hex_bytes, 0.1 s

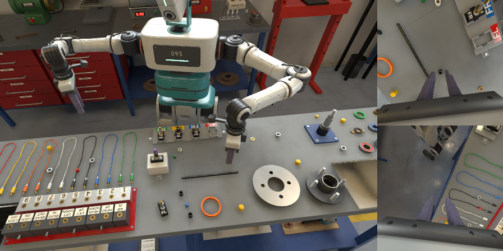R -497 655 737, 0 100 0, 33 0 -94, 34. L 145 754 529, 0 100 0, 21 0 98, 31. Base. Camera 797, -2 73 68, 100 3 0

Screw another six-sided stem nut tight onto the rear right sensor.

800800800800800800BC17FD80484C800800800C13800800800
